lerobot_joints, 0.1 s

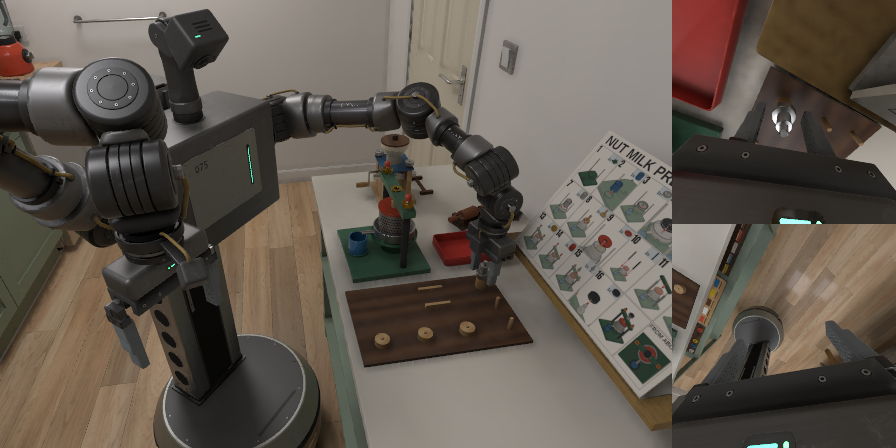R joints -17 142 34 109 -76 48 139, 423 -386 344, 0 0 -100, 0 -100 0, 110. L joints 102 16 -123 57 -70 26 7, 662 267 53, 0 0 -100, 82 -57 0, 51. Torso joints 642. Base. Camera 810 -619 768, -44 70 -56, 85 53 -2
{"right_j1.pos": -16.8, "right_j2.pos": 142.4, "right_j3.pos": 34.1, "right_j4.pos": 108.6, "right_j5.pos": -76.3, "right_j6.pos": 48.3, "right_j7.pos": 138.9, "right_grip.pos": 100, "left_j1.pos": 102.1, "left_j2.pos": 16.3, "left_j3.pos": -123.5, "left_j4.pos": 57.1, "left_j5.pos": -70.3, "left_j6.pos": 25.8, "left_j7.pos": 7.2, "left_grip.pos": 46, "t1.pos": 642.2, "forward.pos": 0.0, "left.pos": 0.0, "turn_left.pos": 0.0}

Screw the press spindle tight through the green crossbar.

{"right_j1.pos": -16.8, "right_j2.pos": 142.4, "right_j3.pos": 34.1, "right_j4.pos": 108.5, "right_j5.pos": -76.3, "right_j6.pos": 48.3, "right_j7.pos": 138.9, "right_grip.pos": 100, "left_j1.pos": 102.1, "left_j2.pos": 16.2, "left_j3.pos": -123.6, "left_j4.pos": 57.0, "left_j5.pos": -70.4, "left_j6.pos": 25.9, "left_j7.pos": 7.1, "left_grip.pos": 10, "t1.pos": 642.2, "forward.pos": 0.0, "left.pos": 0.0, "turn_left.pos": 0.0}
